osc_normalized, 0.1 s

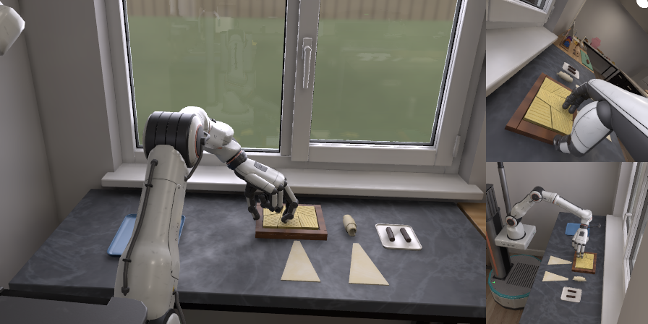R 696 -178 48, -1 -11 -99, -10 -99 11, 66, tips 21 22 176, 34 110 178, 9 110 178, -14 58 90, -30 55 84. Base. Camera -429 -220 696, 91 10 -39, 12 -99 1

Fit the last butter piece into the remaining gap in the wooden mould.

[0.000, 0.000, 0.036, 0.000, 0.000, 0.000, 0.04, 0.000, 0.000, 0.000, 0.000, 0.000, 0.000, 0.000, 0.000, 0.000, 0.000, 0.000, 0.000, 0.000, 0.000, 0.000, 0.000, 0.000, 0.000]
